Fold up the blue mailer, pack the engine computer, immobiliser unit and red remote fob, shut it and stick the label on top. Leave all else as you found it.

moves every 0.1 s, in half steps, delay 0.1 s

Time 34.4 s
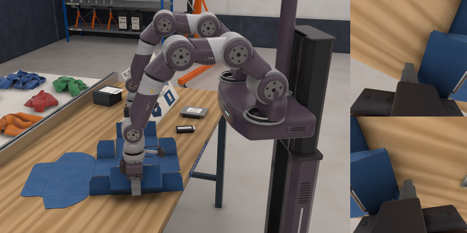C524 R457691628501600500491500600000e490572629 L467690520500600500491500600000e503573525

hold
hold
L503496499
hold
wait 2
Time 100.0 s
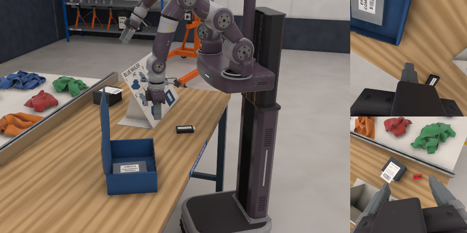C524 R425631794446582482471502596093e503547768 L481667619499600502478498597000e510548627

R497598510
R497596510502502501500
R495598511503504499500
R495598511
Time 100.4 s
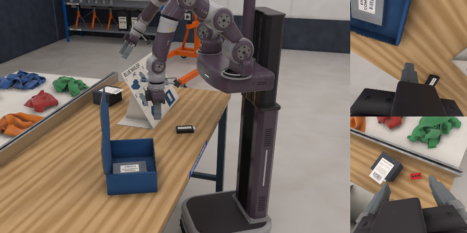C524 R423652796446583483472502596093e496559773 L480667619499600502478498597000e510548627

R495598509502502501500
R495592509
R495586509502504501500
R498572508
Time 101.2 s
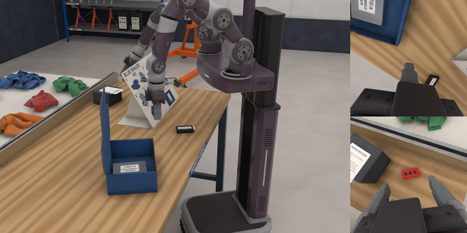C524 R421686800446583485475501597093e489585780 L480667619499600502478498597000e510548627

R504496498502500501500
R501498498
R501498498
hold
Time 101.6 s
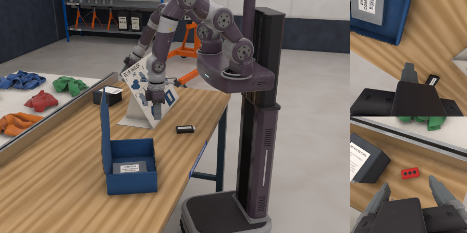C524 R421685800446583486475500597093e489585780 L481667619499600502478498597000e510548627

hold
R477530495
R453564493500498500500
R448574489
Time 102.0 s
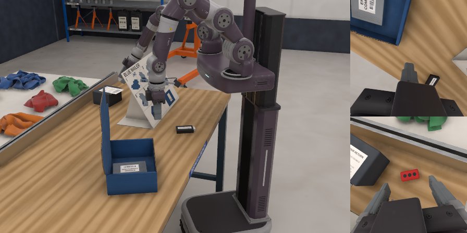C524 R418690799446583485474500597093e487588780 L481667619499600502478498597000e510548627

R459560491
R473542491
R484526492
R493510496
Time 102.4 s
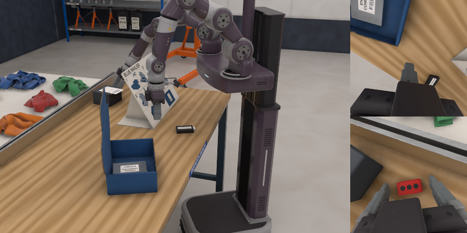C524 R409702798447583485474501596093e481603779 L480667619499600502478498597000e510548627

hold
hold
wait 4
R500496500
hold
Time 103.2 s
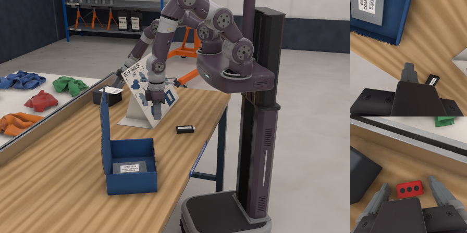C524 R409703798446583485474500597093e481605779 L480667619499600502478498597000e510548627

R503496499
hold
hold
R501498498500500500462
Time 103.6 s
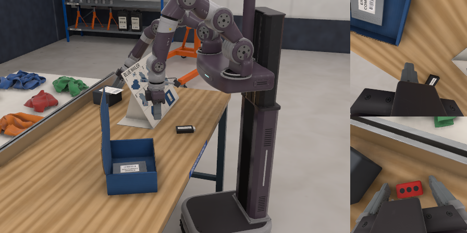C524 R408703798446583485474500597093e481605779 L480667619499600502478498597000e510548627

hold
hold
R504496498
hold
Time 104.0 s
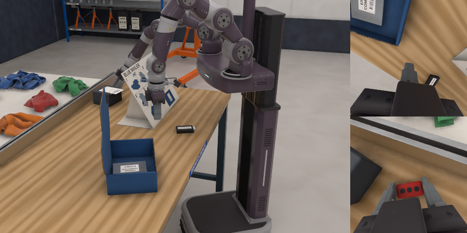C524 R408703798446583485474500597061e481606779 L480667619499600502478498597000e510548627

R503496499
hold
R503498499502500501490
hold
R501496498
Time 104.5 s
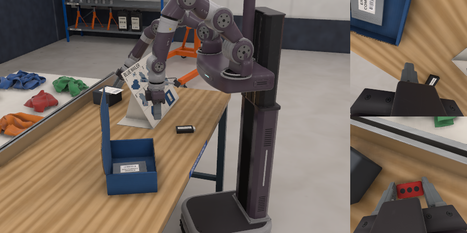C524 R409703798446583486474500597061e481605779 L480667619499600502478498597000e510548627

hold
hold
hold
R504476498 L502504520500502500540
R504454498 L503508546500502500540
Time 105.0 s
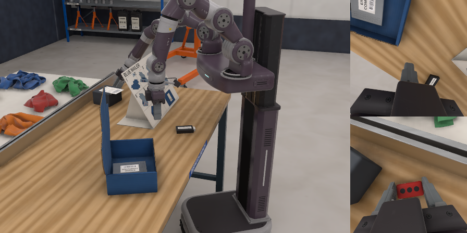C524 R409703798446583486474499597061e481605779 L480667620499600502478498597000e510548627

R503432499 L502512569500502500540
R503422499498498499500 L502516585500502500540
R504412498 L503520595500504500534
R502408497 L503520600
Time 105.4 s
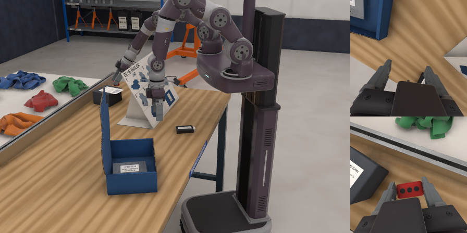C524 R409689798446583486474499596061e482594778 L480671636499600501479499598084e507549636

R502406497 L502520602500502500500
R502404497 L501520603500502500500
R504406498 L502520602502504501500
R503406499 L503520603
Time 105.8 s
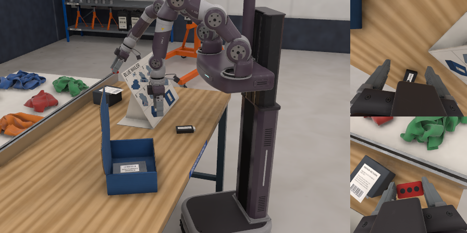C524 R408669798446583485474500596061e484579776 L480675657500600500481500598084e504552652

R504406498 L502520602502502501500
R502408497 L500520600500502500500
R501412498 L500518596501504498500
R501420498 L501516587503504499500
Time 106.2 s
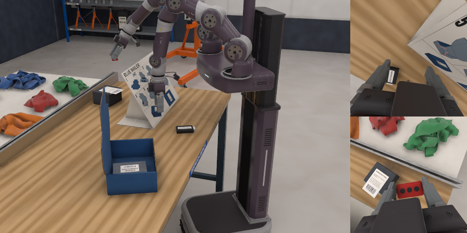C524 R409651798446583485473500596061e488566774 L480680679500600499483501599084e503557667

R504434498 L501514571
R504446498 L503510553502502501500
R502468497 L501504529
R501486498
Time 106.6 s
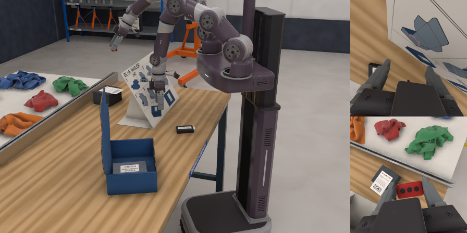C524 R409638798446583485473500596061e491558772 L480683692500600499485501599084e505562678

hold
hold
B500501500
B496507499
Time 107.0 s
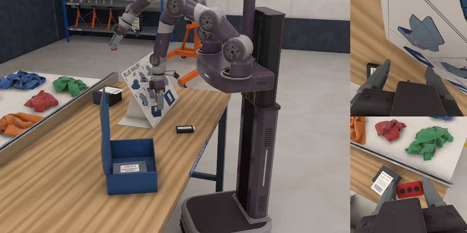C524 R408638798446583485473500596061e491558772 L480683693500600500485500599084e505562678

B488518496
B480531494
B475542492
B471548490
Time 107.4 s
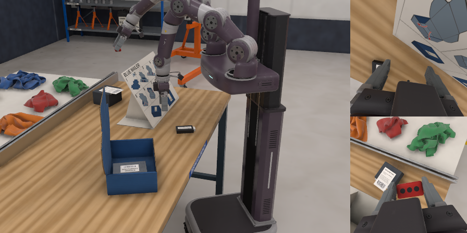C524 R417639793446583486474500597061e498557766 L487683687500600500486500599084e511562673

B470549490
B470548490
B474542492
B480532494
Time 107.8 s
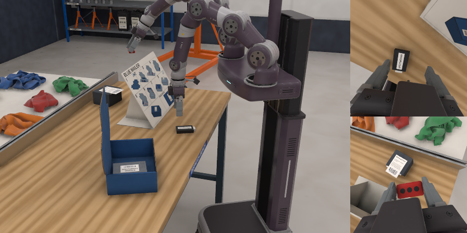C524 R437638779446583487477500597061e517558751 L504683671500600500489500599084e526562658

B488519496
hold
hold
hold
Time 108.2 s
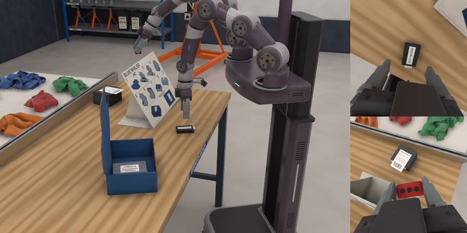C524 R444637774445583488478500598061e525558745 L510683666500600500490500600084e534562651

hold
hold
hold
hold
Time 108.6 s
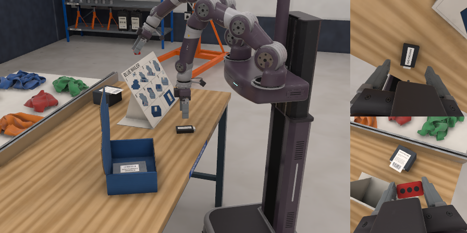C524 R443638775445583488478500598061e525558745 L509683667500600500490500600084e534562651

hold
L500542504
L501580505
L503588502
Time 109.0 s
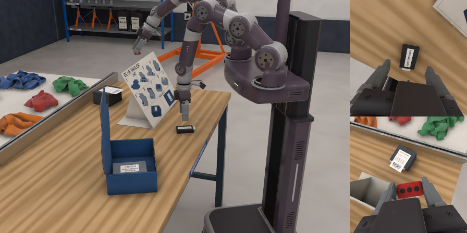C524 R443638775446583488478500598061e525558745 L509689667500600500490500600084e532565652

L503574499
L504554498
R504496498 L504534498
L503516499
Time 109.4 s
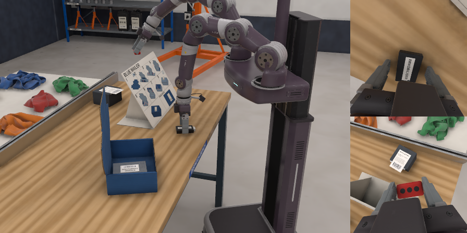C524 R443638775446583488478500598061e525558745 L509703668500600500490500600084e528579655

hold
hold
hold
L502498497500500500462
hold
